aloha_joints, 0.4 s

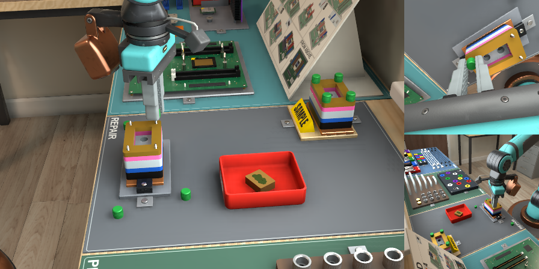R joints -34 -2 114 0 68 -152, 518 307 94, 0 0 -100, 10 -100 0, 13. Camera 851 -328 506, -31 78 -55, 94 35 -3
[-0.592, -0.035, 1.995, -0.002, 1.184, -2.646, 0.12]

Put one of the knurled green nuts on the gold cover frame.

[-0.596, -0.035, 1.997, -0.003, 1.183, -2.677, 0.00]
